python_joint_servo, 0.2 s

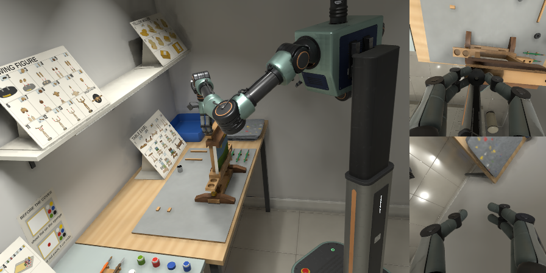R joints 17 6 114 -2 -106 8, 553 -289 361, 43 -13 -89, 88 -14 45, 36, tips 0 -27 146, 12 26 146, -12 26 146. L joints 4 63 114 66 -104 154, 409 432 367, 0 0 -100, 66 -75 0, 22, tips 0 20 145, 12 -19 146, -12 -21 146. Torso joints 931. Base. Camera -786 1166 992, 78 -46 -42, -56 -81 -15
right.servo_j([0.301, 0.096, 1.995, -0.040, -1.846, 0.141])
right.gripper.move(0.036)
right.move_thumb(0.000, -0.027, 0.146)
right.move_index(0.012, 0.026, 0.146)
right.move_middle(-0.012, 0.026, 0.146)
left.servo_j([0.064, 1.098, 1.997, 1.159, -1.815, 2.682])
left.gripper.move(0.022)
left.move_thumb(0.000, 0.020, 0.145)
left.move_index(0.012, -0.019, 0.146)
left.move_middle(-0.012, -0.021, 0.146)
torso.move(0.931)
base.move(0.000, 0.000, 0.000)

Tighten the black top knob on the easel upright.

right.gripper.move(0.037)
left.servo_j([0.059, 1.100, 2.004, 1.157, -1.813, 2.195])
left.gripper.move(0.007)
left.move_thumb(0.000, 0.012, 0.142)
left.move_index(0.012, -0.014, 0.145)
left.move_middle(-0.012, -0.014, 0.144)
